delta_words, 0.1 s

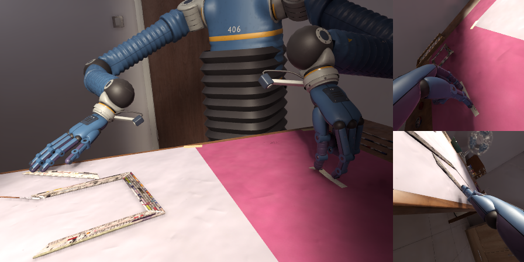R -333 301 754, -27 96 -7, -56 -22 -80, 31, tips 62 120 83, 27 161 111, 4 172 117, -18 163 112. L 230 242 531, -2 100 6, -26 -6 96, 17, tips 16 -19 144, 15 -66 142, 6 -34 81, -9 -31 71. Camera 1014, -2 28 96, 100 8 0

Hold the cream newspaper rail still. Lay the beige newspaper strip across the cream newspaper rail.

R down 2 away 1 tipaway 1 close 2t500500500i500498503m500497504r500500500 L left 1 down 8 away 2 tipaway 0 open 1t498503500i500500500m500500500r500500500
